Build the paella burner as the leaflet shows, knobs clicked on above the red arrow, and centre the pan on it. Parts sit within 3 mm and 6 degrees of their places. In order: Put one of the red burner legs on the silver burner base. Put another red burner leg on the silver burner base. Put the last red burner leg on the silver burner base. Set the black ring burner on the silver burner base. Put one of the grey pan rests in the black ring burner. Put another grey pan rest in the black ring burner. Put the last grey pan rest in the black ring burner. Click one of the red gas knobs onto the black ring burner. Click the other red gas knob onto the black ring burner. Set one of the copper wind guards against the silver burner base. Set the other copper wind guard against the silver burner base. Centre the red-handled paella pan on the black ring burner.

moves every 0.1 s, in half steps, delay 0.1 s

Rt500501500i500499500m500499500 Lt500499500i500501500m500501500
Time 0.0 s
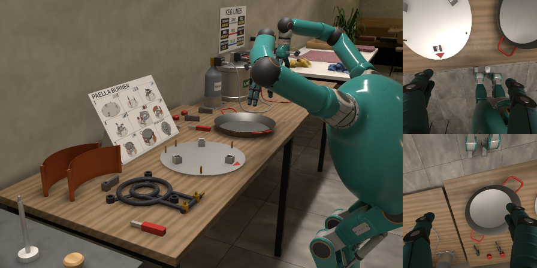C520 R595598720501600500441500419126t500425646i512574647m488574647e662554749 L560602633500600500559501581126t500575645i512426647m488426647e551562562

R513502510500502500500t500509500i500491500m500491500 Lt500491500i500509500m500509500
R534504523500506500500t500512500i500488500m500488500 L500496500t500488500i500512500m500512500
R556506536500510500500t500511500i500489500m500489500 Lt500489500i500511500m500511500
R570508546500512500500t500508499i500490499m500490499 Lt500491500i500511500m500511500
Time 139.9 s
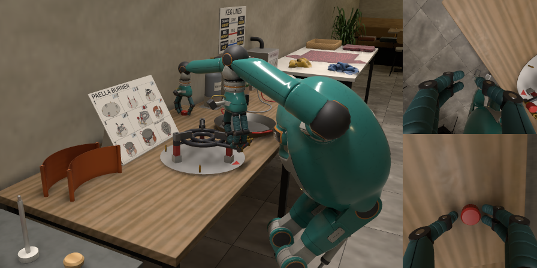C520 R478658768500600500419500559041t500471645i512529647m488528647e546590736 L525603518502600495460505592020t500519646i512482647m488481646e577573477

Rt500505500i500495500m500494500
Rt500505500i500495500m500494500
Rt500505500i500495500m500494500
Rt500499500i500495500m500499499
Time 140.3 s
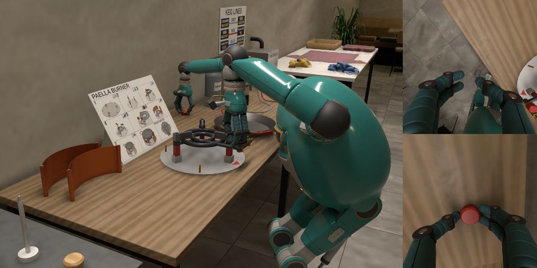C520 R478658768500600500419500559031t500475646i512524646m488523647e546590736 L525603518502600495460505592020t500519646i512482647m488481646e577573477

Rt500499500i500495500
Rt500507498i500496499m500494498
Rt500521493i500489496m500485496
Rt500527489i500485494m500480493
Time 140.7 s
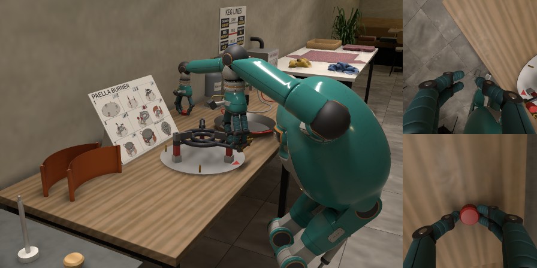C520 R478658768500600500419500559029t500475646i512521647m488522646e546590736 L525604518502600495460505592020t500519646i512482647m488481646e577573477

R501486498t500524490i500484494
R502460496i500483494m500480493
R505436487
R514422471498498499500
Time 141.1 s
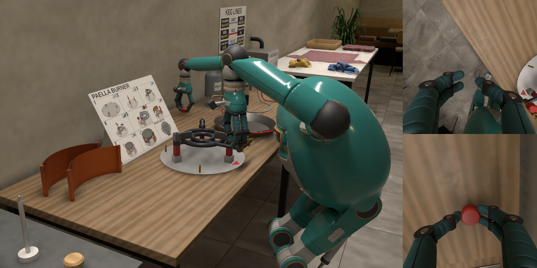C520 R478652767500600500419500559026t500478645i512521646m488522647e547589736 L525604518502600495460505592020t500519646i512482647m488481646e577573477

R519412458
R522408451t500524490i500482493m500478492
R525410445498498499500t500527488i500480492m500476491
R527412440t500530486i500477491m500474490
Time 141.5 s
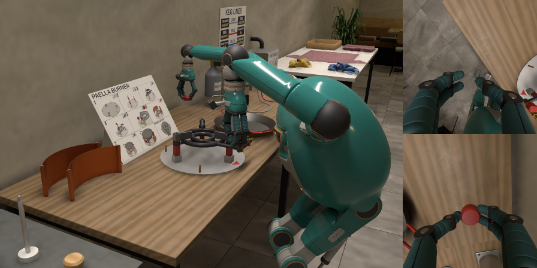C520 R483633757499600500419499558026t500478645i512521646m488521647e554581739 L525603518502600495460505592020t500519646i512482647m488481646e577573477

R530422432498498499500t500531485i500476490m500473489
R535434421
R536448413499498497500
R539460406499496497500
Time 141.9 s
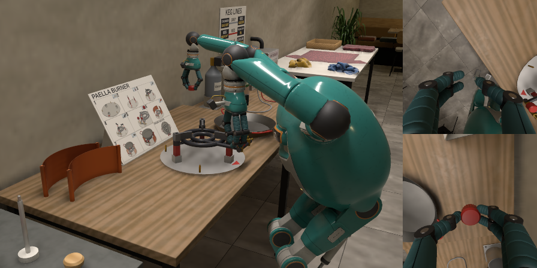C520 R490616742499600501418499557026t500478645i512520646m488521646e562577741 L525603518502600495460505592020t500519646i512482647m488481646e577573477

R543472401
R545480397496498498500
R545488397496498498500
R543496396
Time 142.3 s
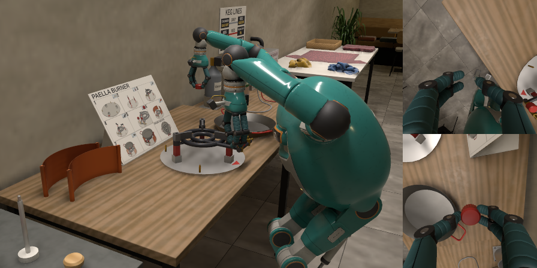C520 R499610720499600501417499555026t500478645i512520646m488521646e566576743 L525603518502600495460505592020t500519646i512482647m488481646e577573477

R544500395496498498500e498488495
R543500396496496498500
R545500395
R545502397499498497500
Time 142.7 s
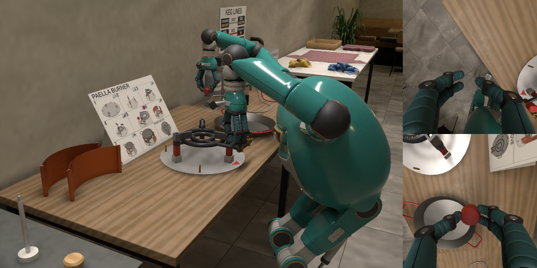C520 R509609698499600501416499554026t500478645i512520646m488521646e566574742 L525603518502600495460505592020t500519646i512482647m488481646e577573477

R545500395
R545500397497498497500
R545500397e457474469
R545500397498498499500e451468460
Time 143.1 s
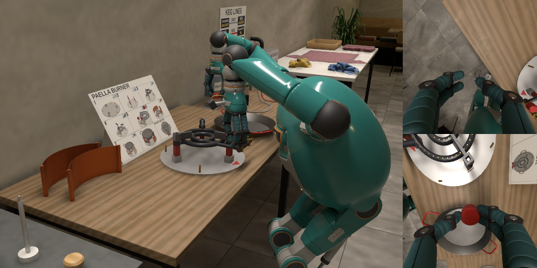C520 R519610675500600501415499553026t500478645i512520646m488521646e558571738 L525604518502600495460505592020t500519646i512482647m488481646e577573477

R545500395498498499500e444466451
R545500397498498499500e444464442
R544500399498498499500
R544500399499498497500
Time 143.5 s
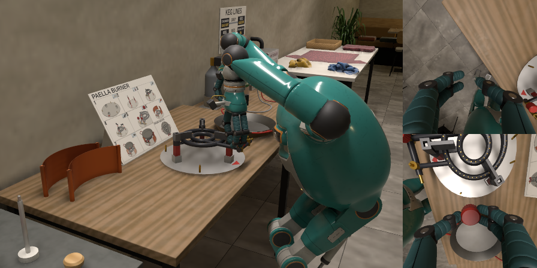C520 R529610653499600501414499551026t500478645i512520646m488521646e546563727 L525604518502600495460505592020t500519646i512482647m488481646e577573477

R544502399498498499500
R545506397498498499500e453460405
R544510399498498499500e461462400
R542518403498498499500e467470396
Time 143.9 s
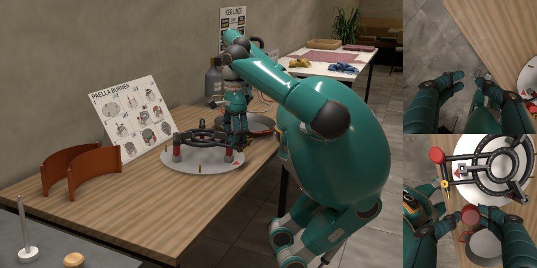C520 R539611630500600501413499550026t500478645i512520646m488521646e534554707 L525603518502600495460505592020t500519646i512482647m488481646e577573477

R538532412
R530546428498498499500
R520552452
R509552478
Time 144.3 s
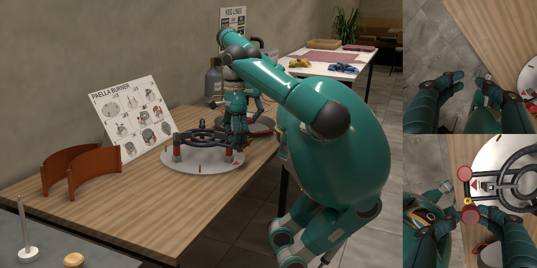C520 R546619612500600500413500549026t500478645i512520646m488521646e527550686 L525604518502600495460505592020t500519646i512482647m488481646e577573477

R502540494
R500518500t500525489i500481493m500476491
Rt500522491i500484494m500479492
hold
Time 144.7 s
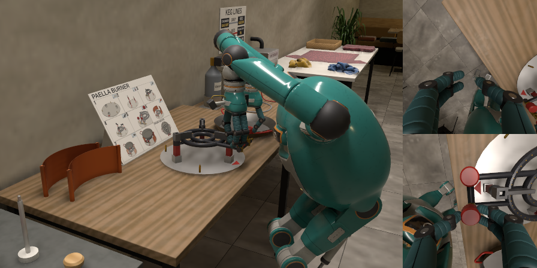C520 R547625611501600500413501549026t500478645i512521646m488521646e524552681 L525603518502600495460505592020t500519646i512482647m488481646e577573477

hold
R500500500
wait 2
R500502500502498501500
R499506502501498503500
R498508504501500503500
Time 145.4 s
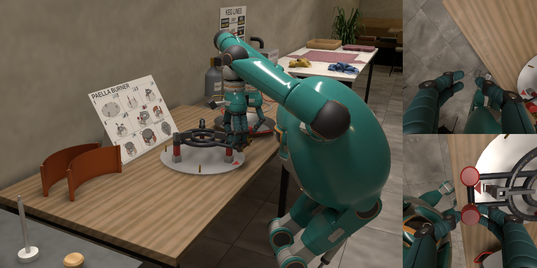C520 R547626611500600500412500548026t500478645i512521646m488521646e524552680 L525603518502600495460505592020t500519646i512482647m488481646e577573477

R498506504501502503500
R499506502503500503500
R499508502
R499510502
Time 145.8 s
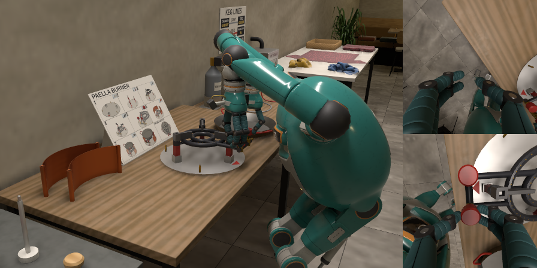C520 R547627611498600502412497548026t500478645i512521646m488521646e524552680 L525603518502600495460505592020t500519646i512482647m488481646e577573477

R499510502
R501510503
R502510501
R500512500
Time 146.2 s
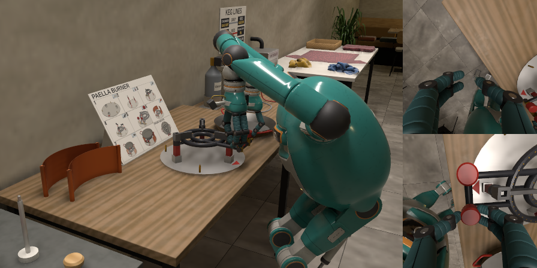C520 R547629612498600502412497548026t500478645i512521646m488521646e524553679 L525603518502600495460505592020t500519646i512482647m488481646e577573477

R498512499
R500510500
R500510500
R500508500
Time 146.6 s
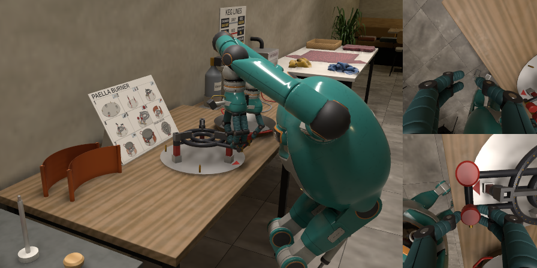C520 R547632612498600502412497548026t500478645i512521646m488521646e523554679 L525603518502600495460505592020t500519646i512482647m488481646e577573477

Rt500523491i500482494m500478492
R500500500t500528488i500479492m500474489
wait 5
R500506500t500523491i500483494m500478492
R500512500t500521492m500479492
R500516500t500523491m500478492
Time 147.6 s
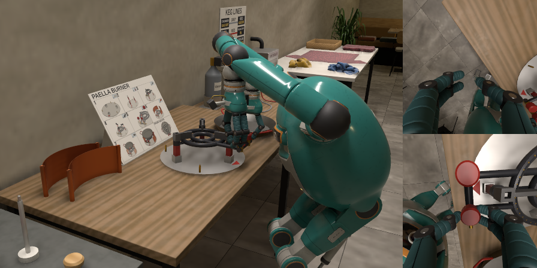C520 R547632612498600501412497548026t500478645i512520646m488521646e523554678 L525603518502600495460505592020t500519646i512482647m488481646e577573477

R500520500t500526489i500480493m500476490
R498520499t500530485i500478491m500475490
R498520499502500501500t500531484i500477491m500474490
hold
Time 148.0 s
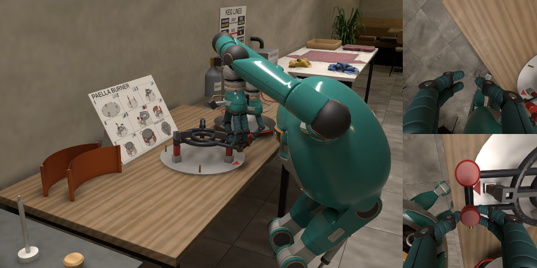C520 R547633612497600501412497548025t500478645i512520645m488521646e522555678 L525603518502600495460505592020t500519646i512482647m488481646e577573477

R497516501
R497508501
R497500501
R497498501
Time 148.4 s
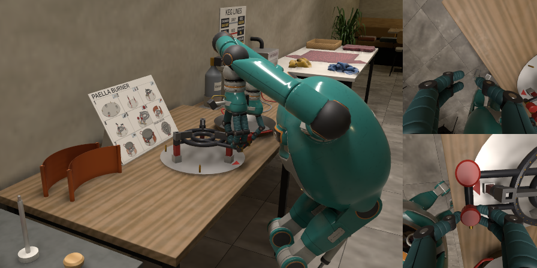C520 R547633612497600502412496548025t500478644i512520646m488521646e522555678 L525604518502600495460505592020t500519646i512482647m488481646e577573477

R498496499
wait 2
Rt500524490i500482494m500480493
R500500500t500508497i500494498m500493498
R500498500t500499500i500501500m500501500
Rt500498500i500502500m500502500
Rt500497500i500503500m500503500
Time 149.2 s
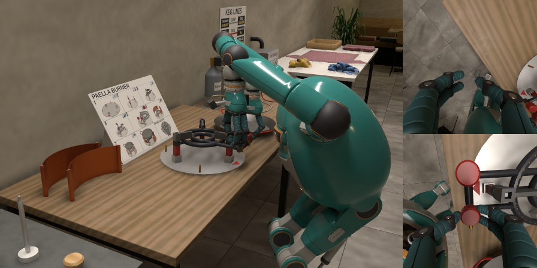C520 R547632612497600502412496548028t500477645i512521646m488522647e523554678 L525603518502600495460505592020t500519646i512482647m488481646e577573477

R499496502t500497500i500504500m500504500
R498476504t500492500i500509500m500509500
R498450506500498500500i500507500m500507500
R494432519500490500500t500496501
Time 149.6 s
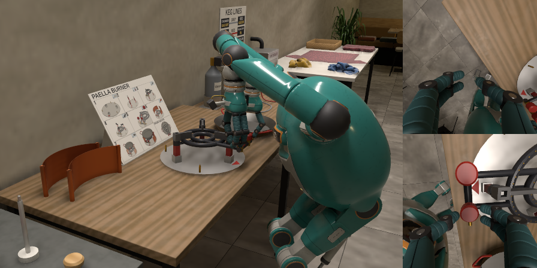C520 R547628612497600502412496548040t500471645i512528646m488528647e523554679 L525604518502600495460505592020t500519646i512482647m488481646e577573477

R489424537501482498500m500501500
R482426553501476498500
R478432564500474500500
R474448578500474500500e534512592
